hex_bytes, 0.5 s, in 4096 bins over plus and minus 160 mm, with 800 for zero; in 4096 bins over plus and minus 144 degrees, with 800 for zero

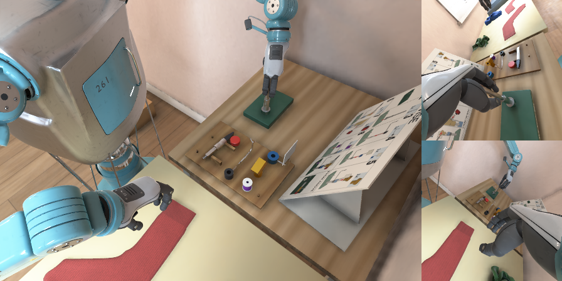R -155 531 231, 0 100 0, 65 0 76, 41, tips 15 19 124, 24 74 126, 6 75 125. L 131 607 644, 0 100 1, 11 -1 99, 12, tips 14 -32 124, 24 -59 125, 6 -60 125. Base. Camera 1507, -5 79 60, 100 7 0

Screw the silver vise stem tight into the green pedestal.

80080080080080080093580080080080080080080080080080F7FE8037F9808613D4A80F80480B7F57E480D8007E380B800800800
